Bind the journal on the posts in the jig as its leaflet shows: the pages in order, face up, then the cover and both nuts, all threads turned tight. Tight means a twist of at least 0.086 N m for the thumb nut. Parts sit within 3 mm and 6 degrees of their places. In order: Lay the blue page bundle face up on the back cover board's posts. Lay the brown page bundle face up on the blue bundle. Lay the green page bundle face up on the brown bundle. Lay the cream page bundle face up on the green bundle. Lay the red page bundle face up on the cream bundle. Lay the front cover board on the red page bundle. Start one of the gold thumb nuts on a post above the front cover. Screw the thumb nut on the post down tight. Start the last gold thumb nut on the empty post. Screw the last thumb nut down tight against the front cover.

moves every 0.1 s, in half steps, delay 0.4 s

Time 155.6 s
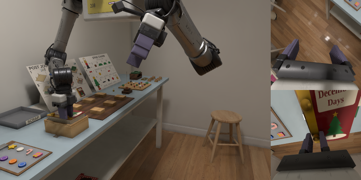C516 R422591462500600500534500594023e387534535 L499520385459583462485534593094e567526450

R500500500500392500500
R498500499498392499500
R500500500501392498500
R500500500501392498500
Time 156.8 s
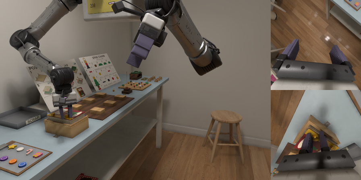C516 R422591462500600500414500449023e364511508 L499520385459583462485534593094e567527450

R501498498
hold
R500500500500508500500
R500500500500546500500
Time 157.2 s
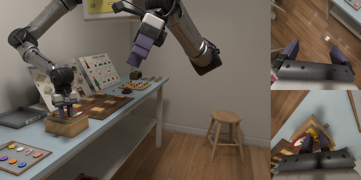C516 R422591462500600500420500440023e363511507 L499520385459583462485534593094e567527450

R500500500500588500500
R500500500500606500500
R500500500500608500500
R500500500500608500500
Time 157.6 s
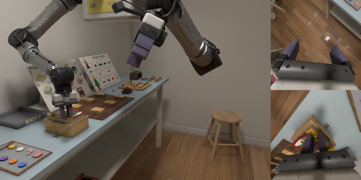C516 R423591462500600500416500446017e363511507 L499520385459583462485534593094e567527450

R500500500500610500500
R500500500500610500500
R502500501500608500500e541538545
R502500501499608502500
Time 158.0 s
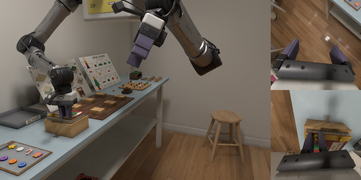C516 R422591462500600500402500521017e367518516 L499520385459583462485534593094e567527450

R502500501499608502500
R501500498500608500500
R501500498500608500500
R501500498500608500500
